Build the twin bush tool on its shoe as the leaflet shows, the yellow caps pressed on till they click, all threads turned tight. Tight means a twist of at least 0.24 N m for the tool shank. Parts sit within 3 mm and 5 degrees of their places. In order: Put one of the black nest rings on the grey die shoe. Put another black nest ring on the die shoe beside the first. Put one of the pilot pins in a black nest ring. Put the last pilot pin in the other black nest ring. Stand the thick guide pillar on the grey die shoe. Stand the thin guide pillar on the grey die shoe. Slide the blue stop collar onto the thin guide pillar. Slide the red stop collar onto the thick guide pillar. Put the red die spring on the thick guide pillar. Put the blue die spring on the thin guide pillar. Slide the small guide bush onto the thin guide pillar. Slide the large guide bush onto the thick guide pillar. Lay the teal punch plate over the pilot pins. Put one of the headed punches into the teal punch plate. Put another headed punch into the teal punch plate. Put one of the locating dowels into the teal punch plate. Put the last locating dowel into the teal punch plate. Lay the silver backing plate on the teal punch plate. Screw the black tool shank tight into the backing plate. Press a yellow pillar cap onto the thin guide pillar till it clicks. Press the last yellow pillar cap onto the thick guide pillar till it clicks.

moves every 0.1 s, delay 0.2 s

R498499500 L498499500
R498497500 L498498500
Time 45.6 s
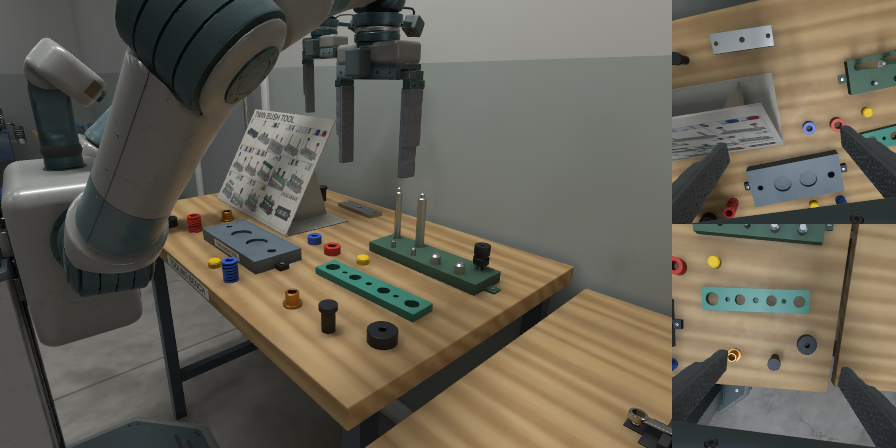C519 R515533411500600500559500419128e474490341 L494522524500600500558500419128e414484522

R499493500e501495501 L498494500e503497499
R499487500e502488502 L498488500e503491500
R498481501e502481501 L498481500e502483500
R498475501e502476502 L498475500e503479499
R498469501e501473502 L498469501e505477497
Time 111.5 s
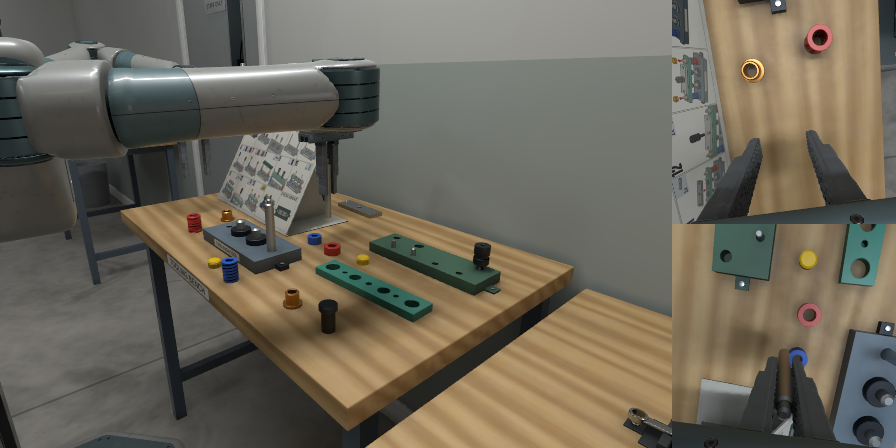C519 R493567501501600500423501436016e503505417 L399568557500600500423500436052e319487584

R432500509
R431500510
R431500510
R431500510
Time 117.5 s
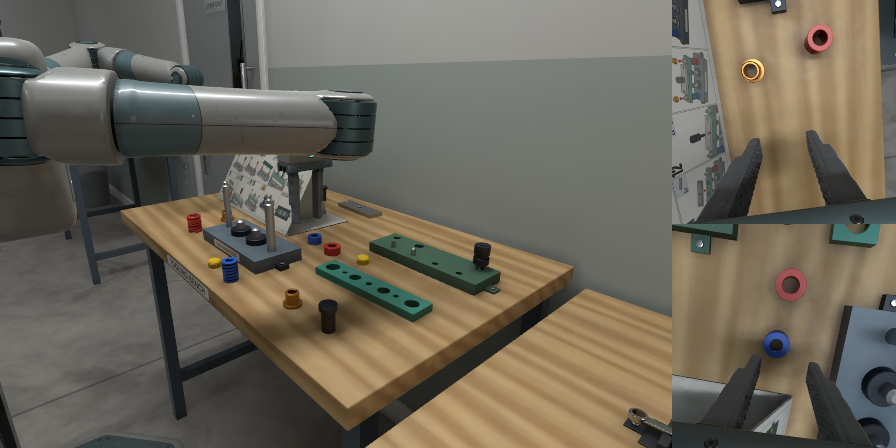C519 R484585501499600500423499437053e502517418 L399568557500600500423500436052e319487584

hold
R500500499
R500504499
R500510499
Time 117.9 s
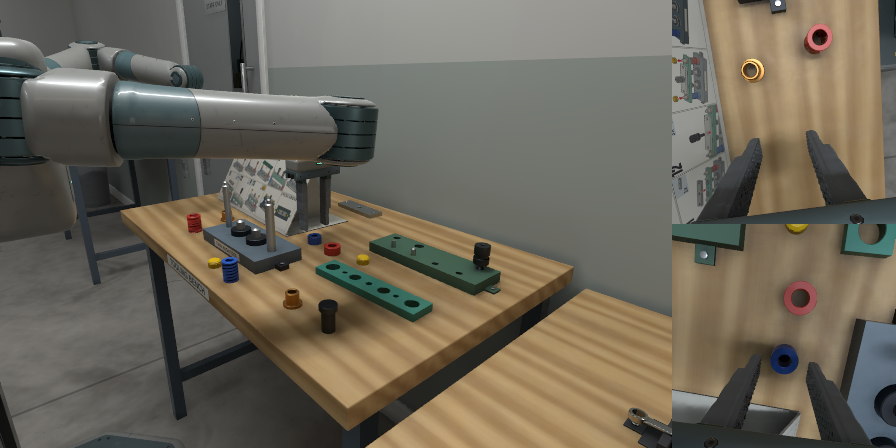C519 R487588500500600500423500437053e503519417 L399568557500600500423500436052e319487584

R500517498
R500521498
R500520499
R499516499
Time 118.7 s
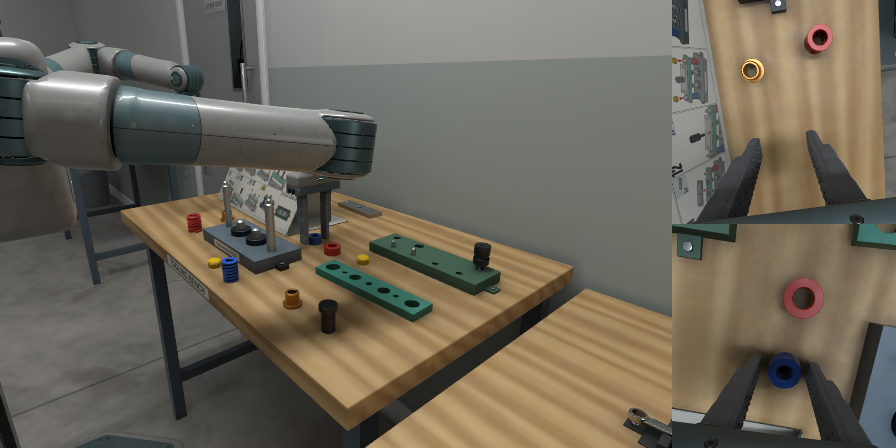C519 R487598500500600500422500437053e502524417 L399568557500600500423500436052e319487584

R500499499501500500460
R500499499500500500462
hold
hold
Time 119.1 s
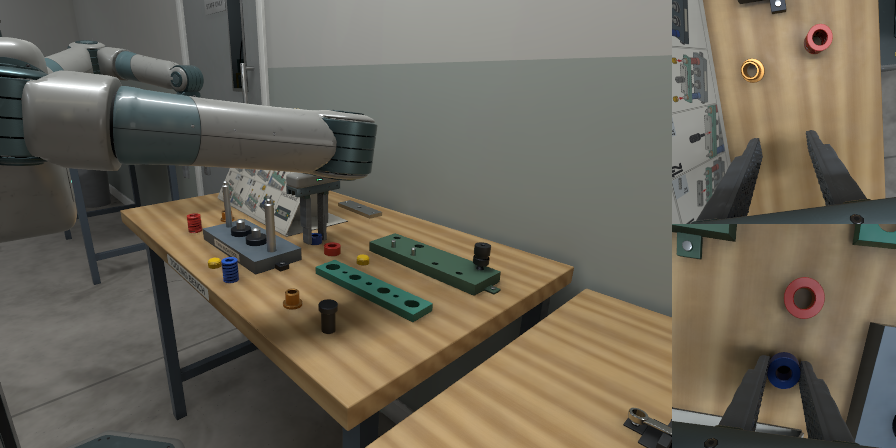C519 R487598500500600500422500437035e502524416 L399568557500600500423500436052e319487584

hold
R498490499
R494480499
R483466502
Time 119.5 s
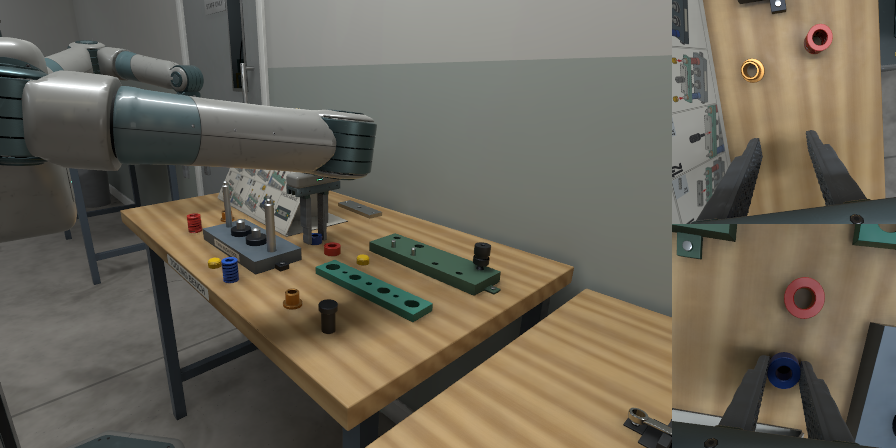C519 R487598500500600500422500437035e502524417 L399568557500600500423500436052e319487584

R470458504
R460454506
R454454507
R452457507
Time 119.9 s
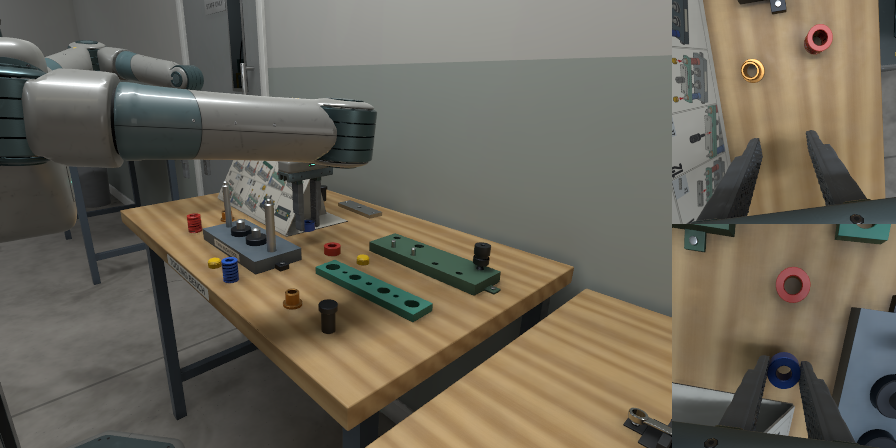C519 R481587502500600500422500437035e502520418 L399568557500600500423500436052e319487584

R450458508
R450460508500500500500
R449460508
R449461508e483473531
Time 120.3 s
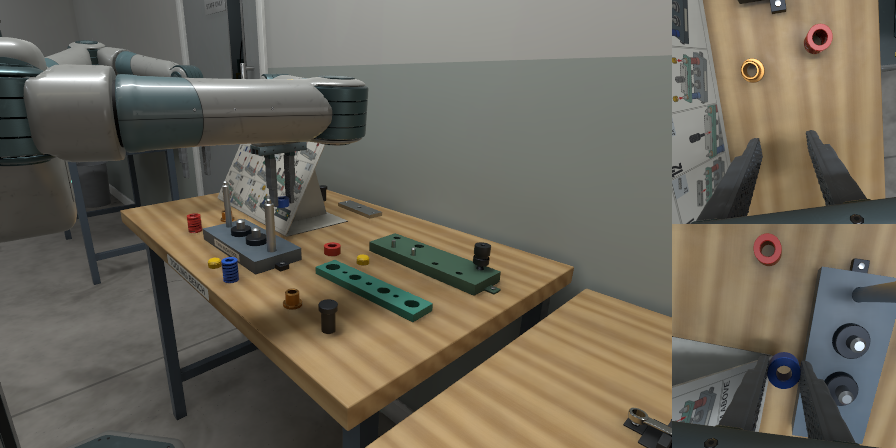C519 R465573505500600500423500437035e500512426 L399568557500600500423500436052e319487584

R449463508
R446470508
R445480508
R452492507
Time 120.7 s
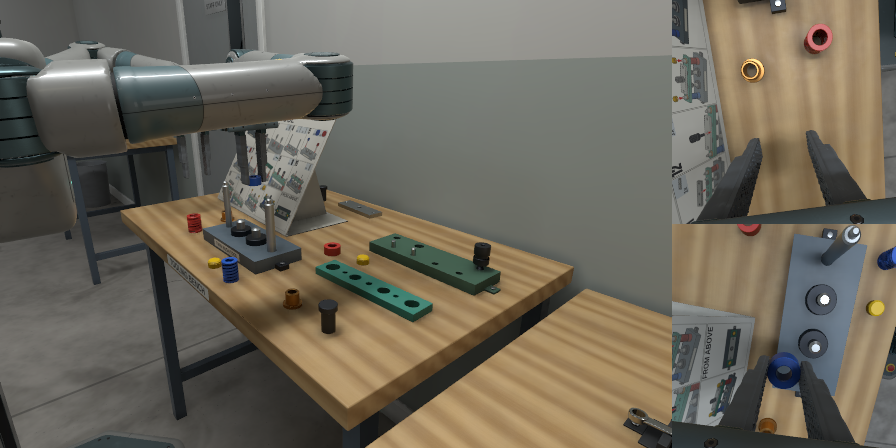C519 R448560508501600500422501437035e494503436 L399568557500600500423500436052e320487584

R464500506
R479503502
hold
hold
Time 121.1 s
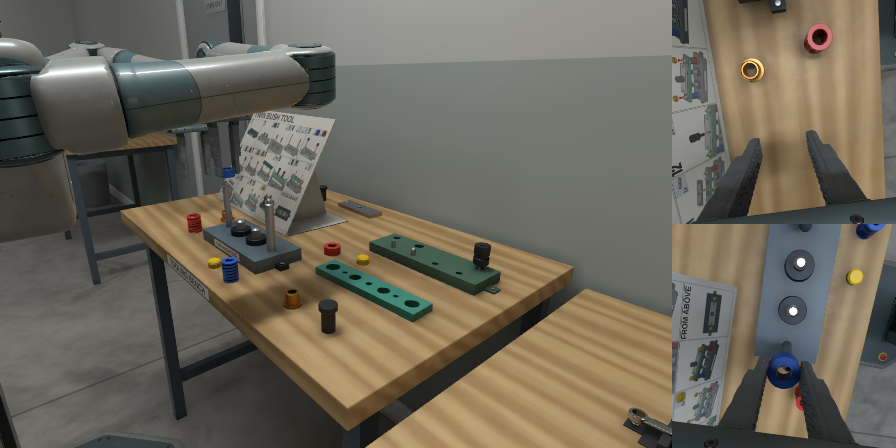C519 R432557511501600500423500437035e487499446 L399568557500600500423500436052e320487584

hold
hold
hold
R499502500
R499505500
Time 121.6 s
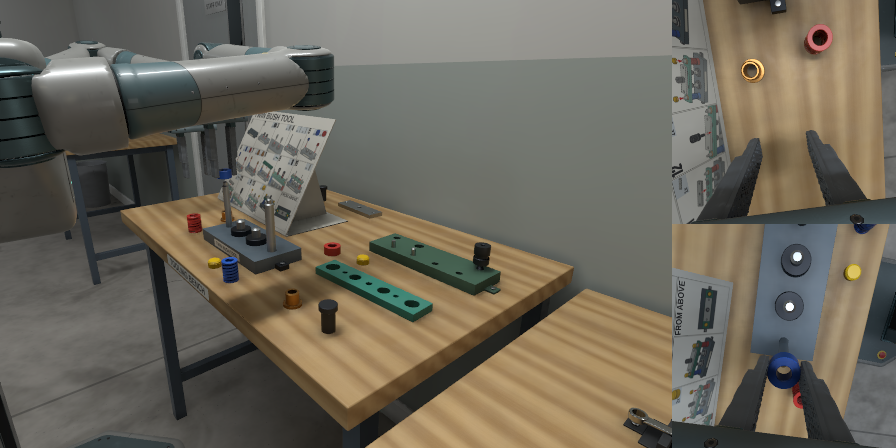C519 R431558511500600500423500437035e487500447 L399568557500600500423500436052e320487584

R500508499
R500511499
R500517498
R500524498
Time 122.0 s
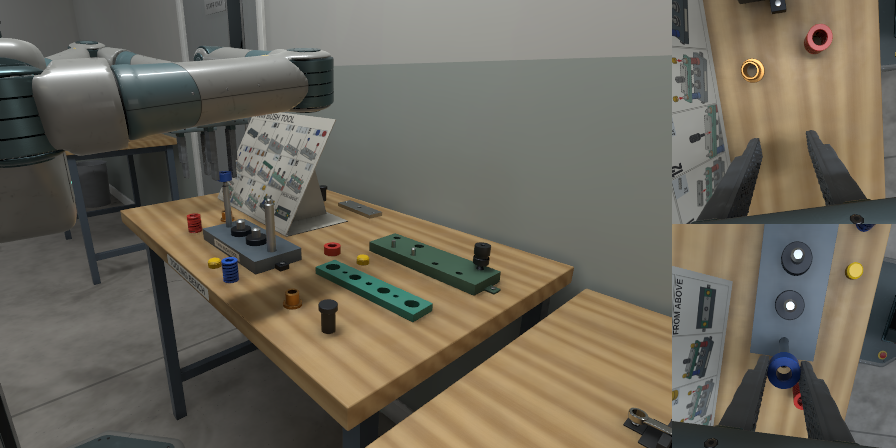C519 R431560511500600500423500437035e486501448 L399568557500600500423500436052e320487584

R500534498
R500541499
R499546499
R500546499
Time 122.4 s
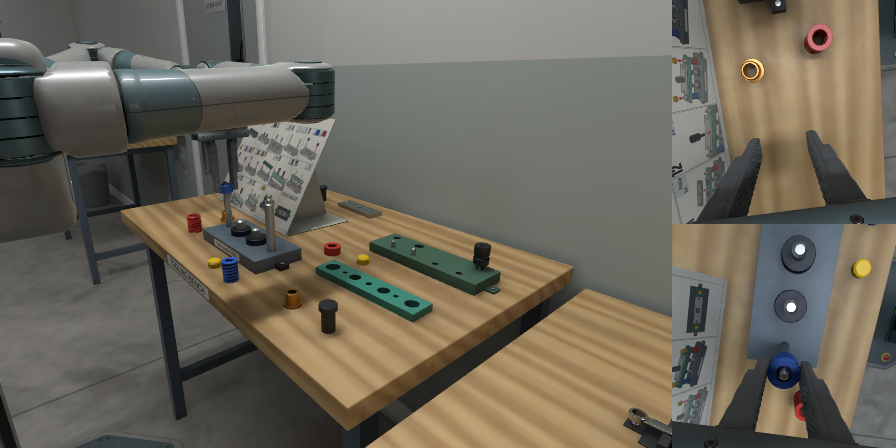C519 R431569511500600500423500437035e487505447 L399568557500600500423500436052e320487584

R500542499
R500536498
R500525498
R499516498
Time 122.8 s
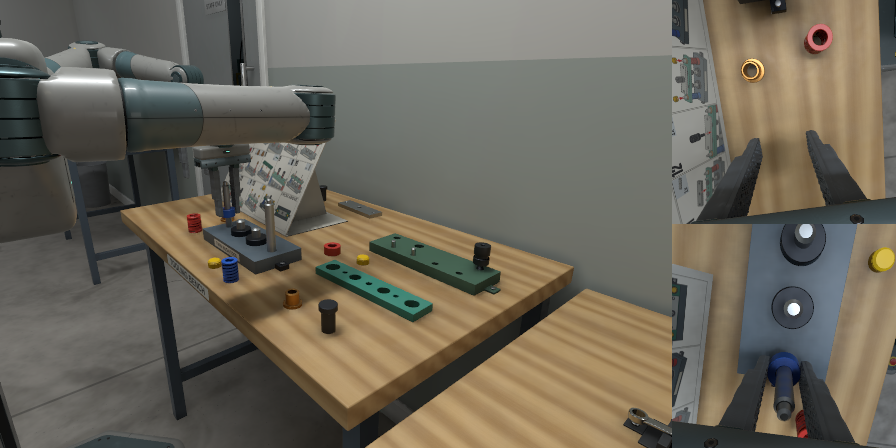C519 R431585511500600500423500437035e487515447 L399568557500600500423500436052e320487584

R500507499
hold
hold
hold
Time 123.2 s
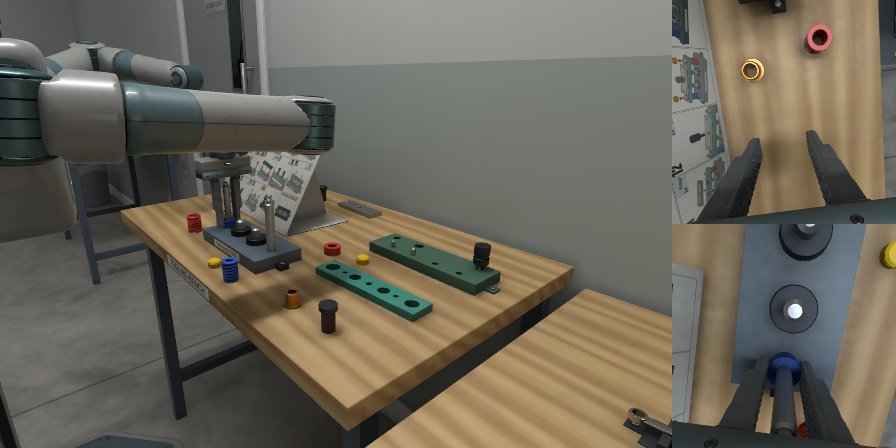C519 R431590511500600500423500437035e487520447 L399568557500600500423500436052e320487584

hold
hold
hold
R500499499
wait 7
R500499499500500500513
hold
hold
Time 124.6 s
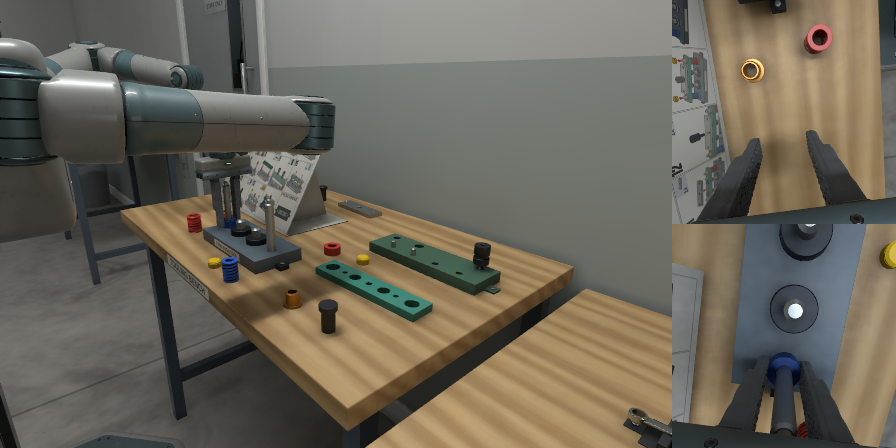C519 R431590511500600500423500437035e487520447 L399568557500600500423500436052e320487584

hold
hold
R499493498
R499483498
R501465498
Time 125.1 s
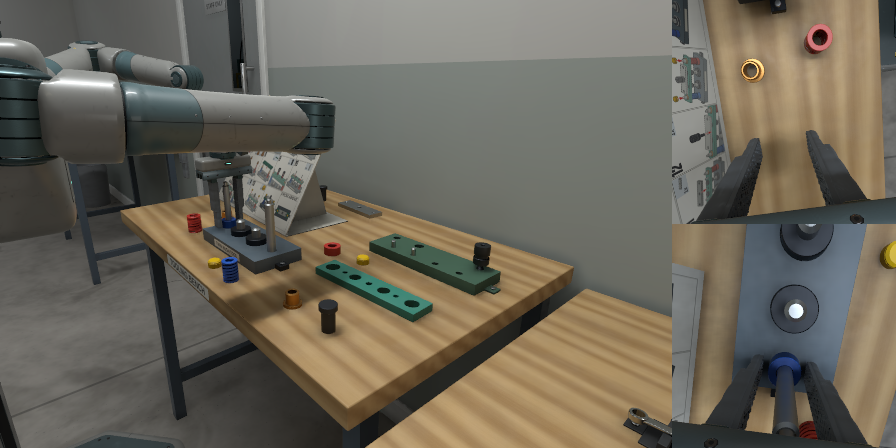C519 R431590511500600500423500437048e487520447 L399568557500600500423500436052e320487584

R505448497
R508436495
R511431494
R520442490
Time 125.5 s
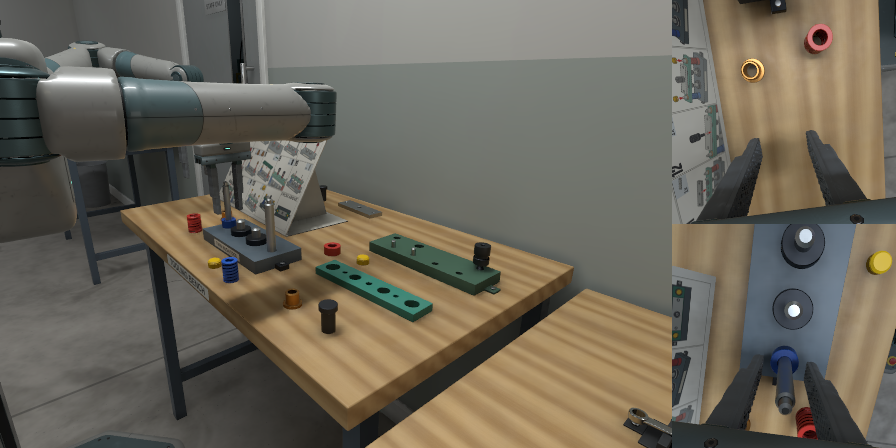C519 R432578511500600500423500437048e487514447 L399568557500600500423500436052e320487584

R533459485
R546485479
R555507476500500500508
R558523475
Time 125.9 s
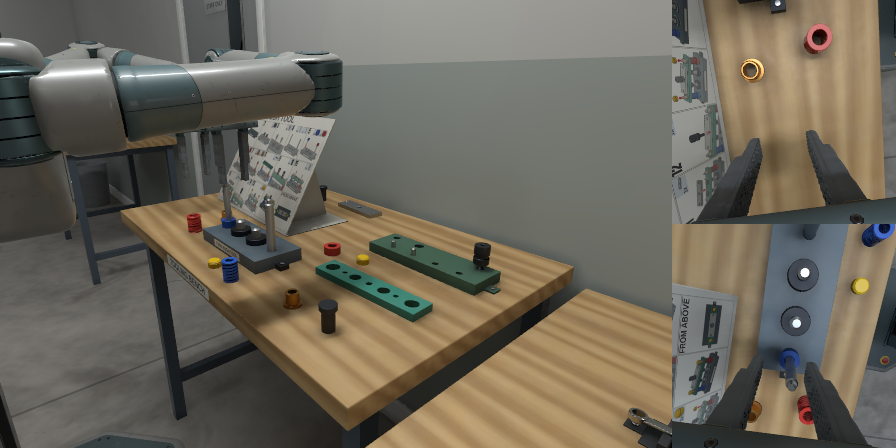C519 R440560508500600500423500437048e490502442 L399568557500600500423500436052e320487584

R558530475
R558531476
R558531475
R559530475
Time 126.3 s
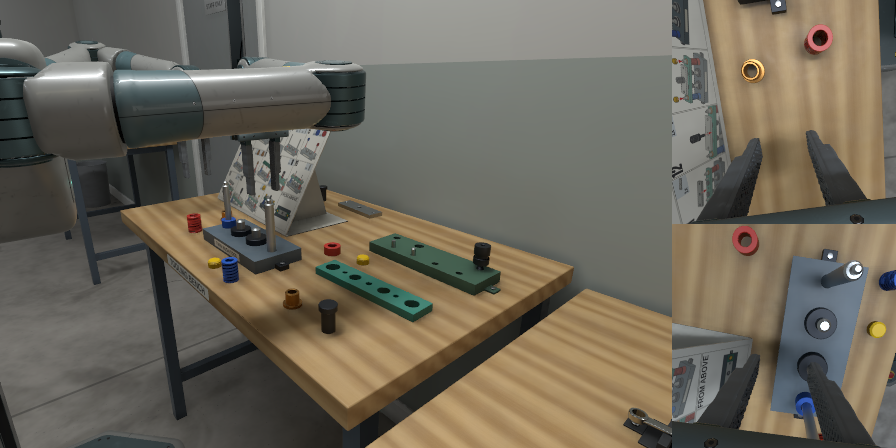C519 R459567500500600500423500437056e499506427 L399568557500600500423500436052e320487584

R559530475
R559530475
R559530475
R552527477
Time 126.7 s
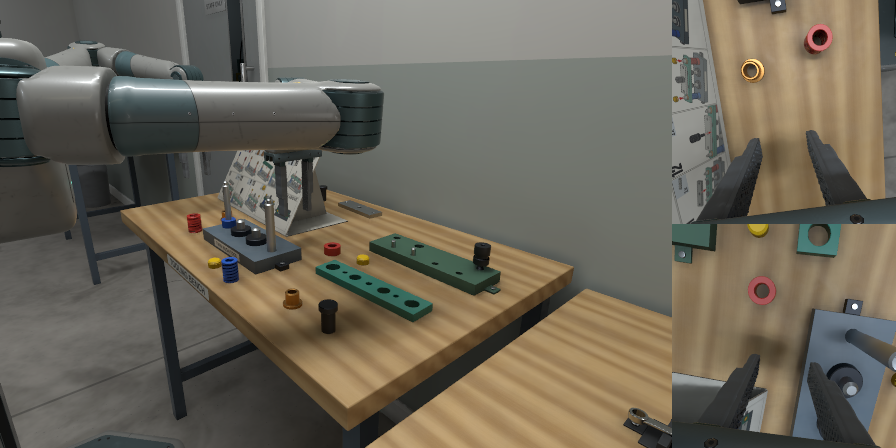C519 R479578492500600500423500437056e504513412 L399568557500600500423500436052e319487584

R542522481
R527514487
R514507494
hold
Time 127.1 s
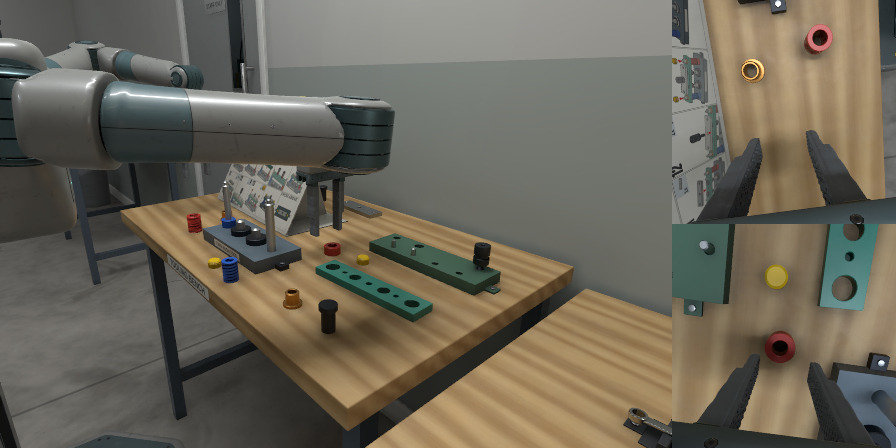C519 R496587485500600500423500437056e507518401 L399568557500600500423500436052e319487584

R501499499
hold
hold
R499504499
R499509499
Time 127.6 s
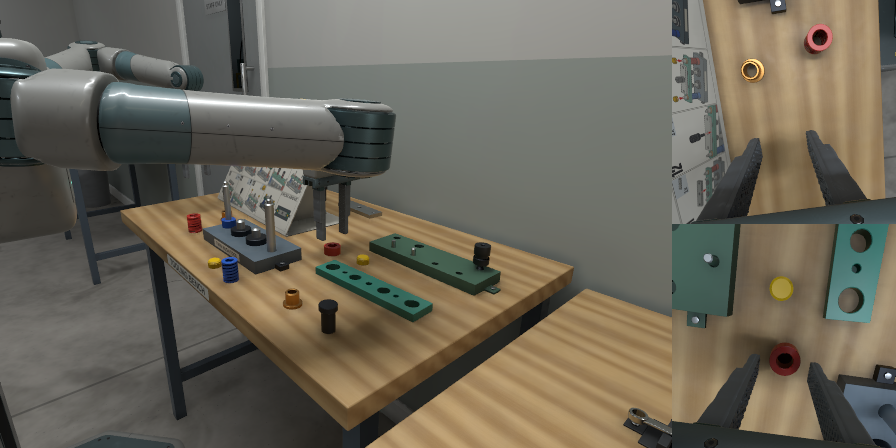C519 R498588484500600500423500437056e507519399 L399568557500600500423500436052e319487584

R499517498
R499521498
R499521498
R499517499
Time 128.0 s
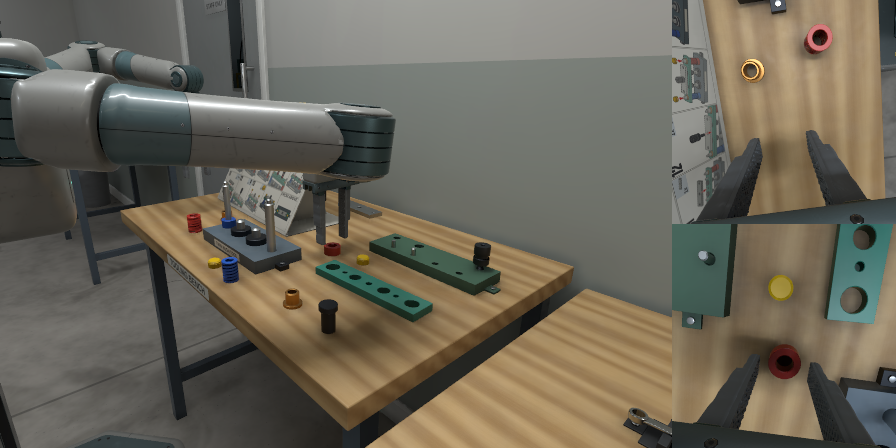C519 R498592484500600500423500437056e507521399 L399568557500600500423500436052e319487584

R500510499
hold
hold
R500499499500500500460
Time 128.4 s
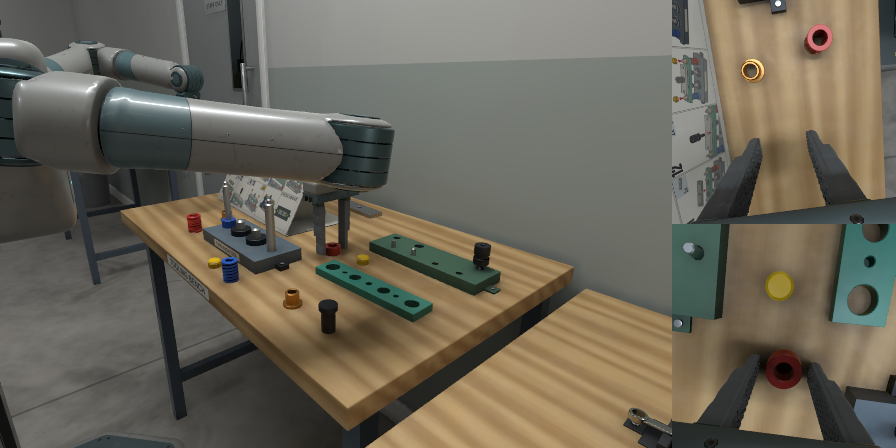C519 R498597484500600500423500437056e506524399 L399568557500600500423500436052e319487584

R499499499500500500460
R499499499500500500460
R499499499501500500490
R500499499501500500490
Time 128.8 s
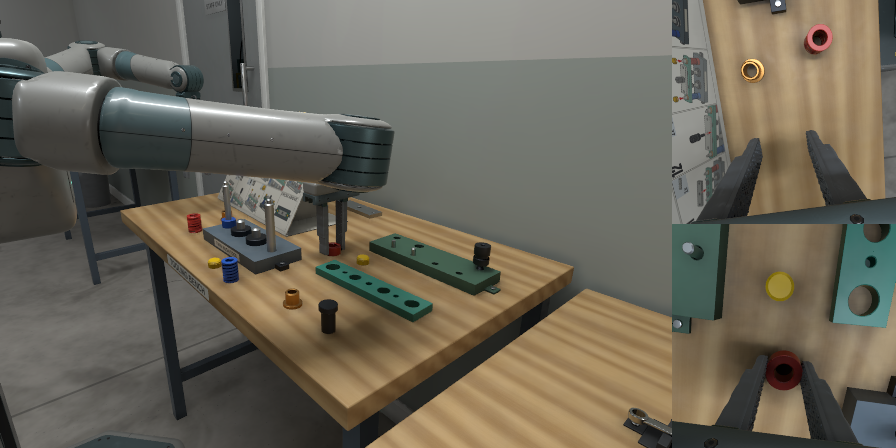C519 R498598484500600500423500437039e506524399 L399568557500600500423500436052e319487584

R500499499500500500490
hold
hold
hold
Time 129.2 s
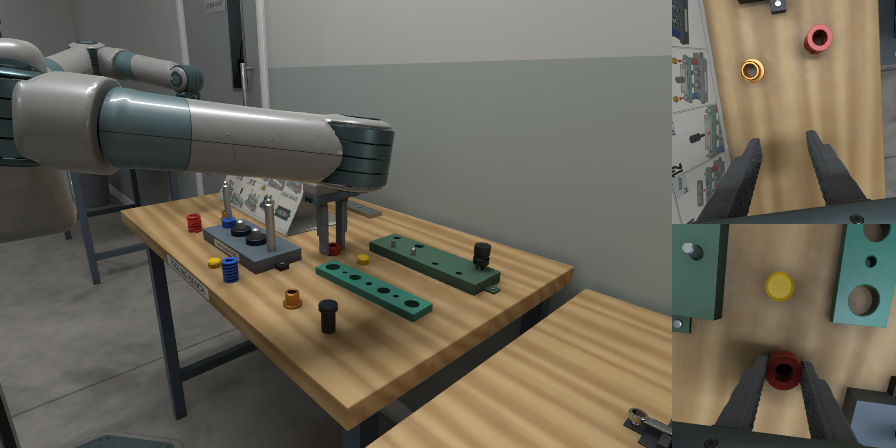C519 R498598484500600500423500437039e506525399 L399568557500600500423500436052e319487584

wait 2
R498488498 L501502492
R494475497e502484499 L502505483
R485458493 L505511469
R474447489 L507515457
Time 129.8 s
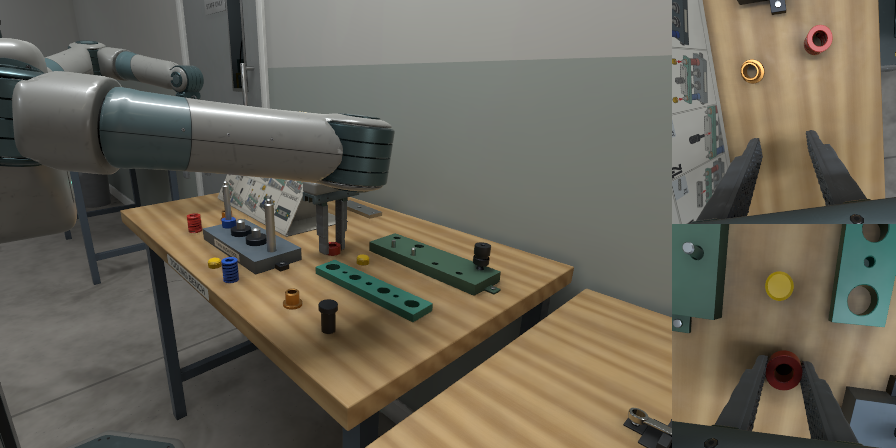C519 R498596484500600500423500437039e506524399 L399569556500600500423500436052e320487584

R467441485 L508518449
R463439484 L509520446e548499500
R462439484 L509520445e552499498
R461441484 L509519448e553499496
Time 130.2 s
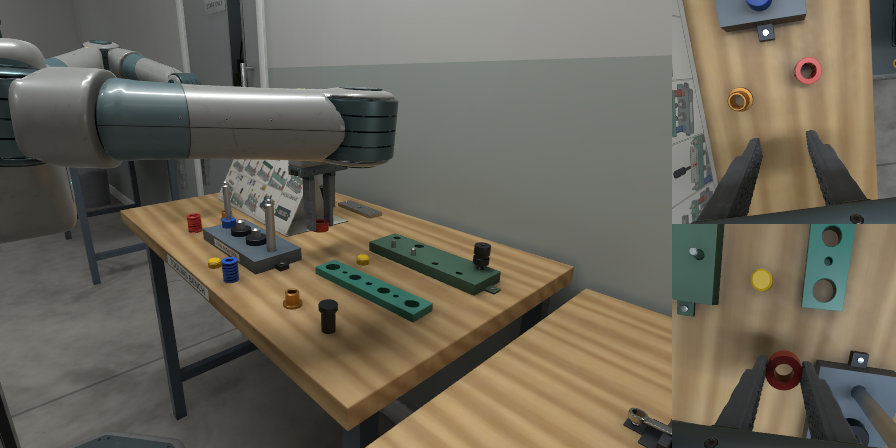C519 R490579480501600500423501437039e507515397 L401574543500600501423500436052e329487585

R456448482 L507516457
R452459480 L505511468
R454477481 L502506481
R461492484
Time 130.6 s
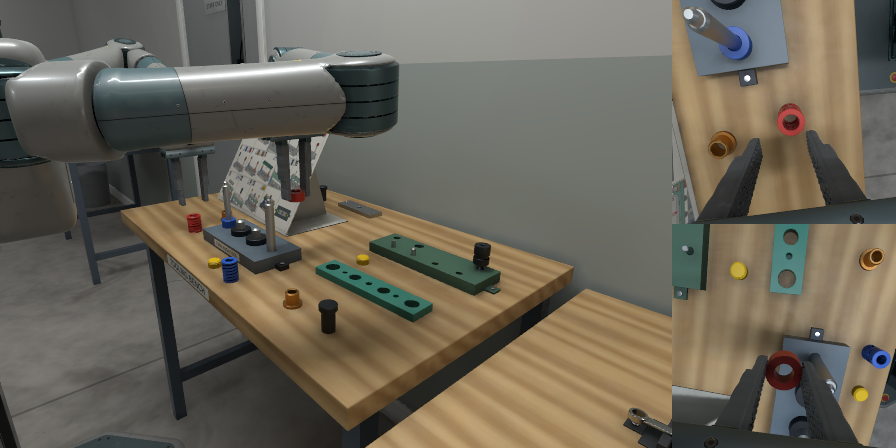C519 R477561475501600500423501437039e507504396 L404581526500600501423500436052e347487583

R475500490
R487502495
hold
hold
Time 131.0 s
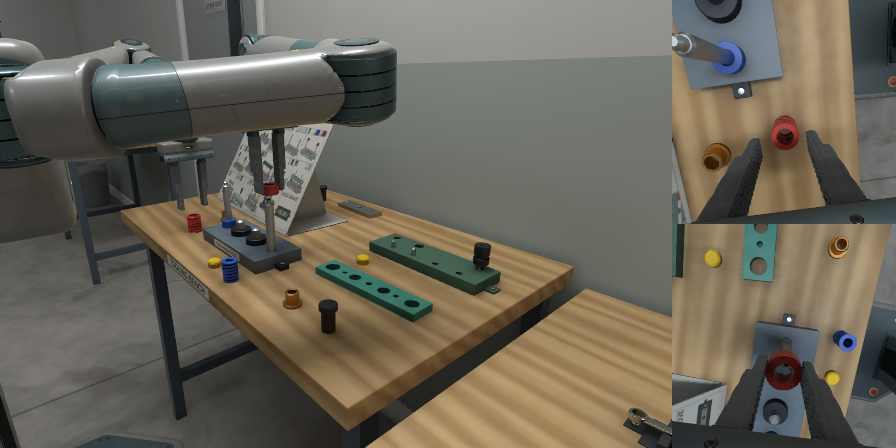C519 R465557470501600500423501437039e507501398 L405582523500600500423500436052e352487583

hold
hold
R499502499 L499506498
R499505499 L498514498
R499508499 L498524498
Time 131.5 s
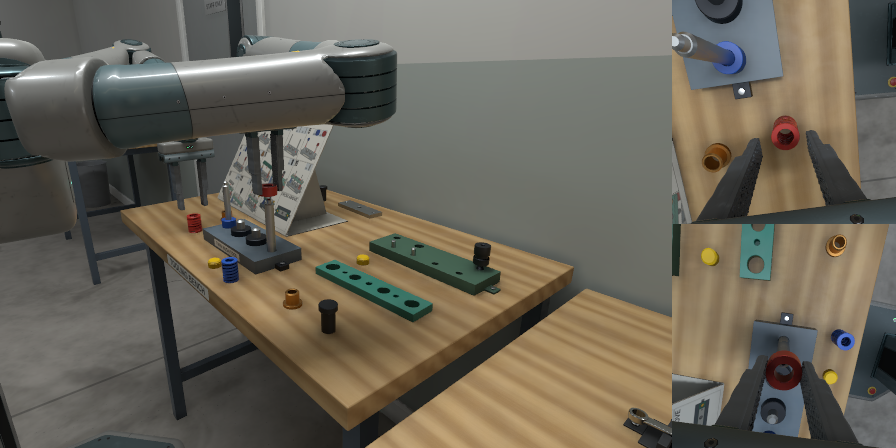C519 R464558470500600500423500437039e507501398 L405582523500600500423500436052e351487583

R500510499 L498530498
R500517499 L499529499
R500525499 L499523499
R499534499e501520499 L500513499
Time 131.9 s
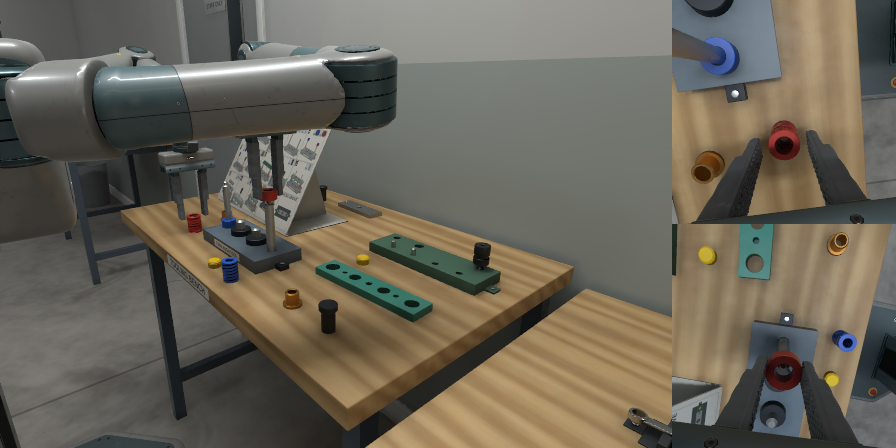C519 R464561470500600500423500437039e507503398 L404590523500600500423500436052e353492583

R499541499
R499546499
R499547499 L499499499500500499460
R499542499 L499499499500500499460
